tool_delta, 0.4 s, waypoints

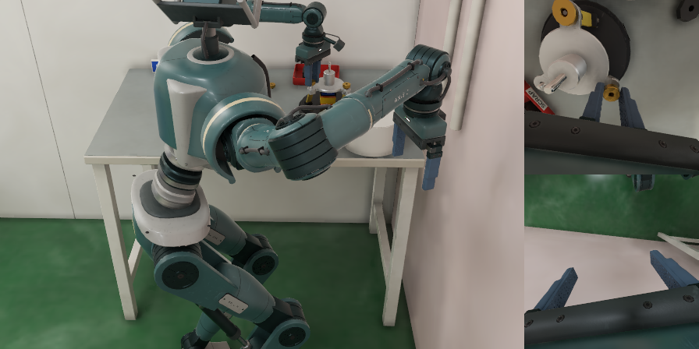R 275 662 970, 0 100 0, -29 0 96, 110. L 137 844 1715, -1 100 0, -69 -1 -72, 24. Base. Camera 977, -1 57 82, 100 2 0

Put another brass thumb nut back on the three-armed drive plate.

R500500500 L500500508500500500491 B500500500
